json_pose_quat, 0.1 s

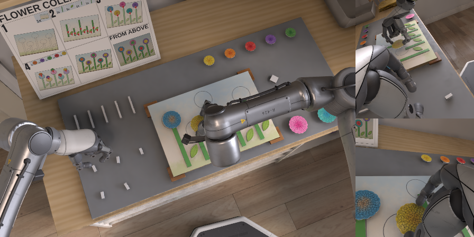R 551 54 58, 14 25 -96, 88 -47 1, 28, tips 14 19 123, 17 81 123, 7 47 72, -11 46 63. L 484 363 149, -28 -5 -96, -18 98 0, 9, tips 17 -33 122, 18 -69 124, 7 -47 80, -11 -43 71. Base. Camera 250 194 1089, 31 -7 -95, -24 -97 0
{"right": {"position": [0.551, 0.054, 0.058], "rotation": [0.071, -0.847, -0.512, -0.123], "gripper": 0.028, "thumb": [0.014, 0.019, 0.123], "index": [0.017, 0.081, 0.123], "middle": [0.007, 0.047, 0.072], "ring": [-0.011, 0.046, 0.063]}, "left": {"position": [0.484, 0.363, 0.149], "rotation": [0.142, 0.090, -0.986, 0.013], "gripper": 0.009, "thumb": [0.017, -0.033, 0.122], "index": [0.018, -0.069, 0.124], "middle": [0.007, -0.047, 0.080], "ring": [-0.011, -0.043, 0.071]}, "base": [0.000, 0.000, 0.000]}

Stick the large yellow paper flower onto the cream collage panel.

{"right": {"position": [0.547, 0.067, 0.043], "rotation": [0.074, -0.845, -0.514, -0.124], "gripper": 0.013, "thumb": [0.015, 0.024, 0.122], "index": [0.018, 0.077, 0.122], "middle": [0.007, 0.047, 0.071]}, "left": {"index": [0.018, -0.068, 0.123], "middle": [0.006, -0.047, 0.080], "ring": [-0.011, -0.044, 0.071]}}
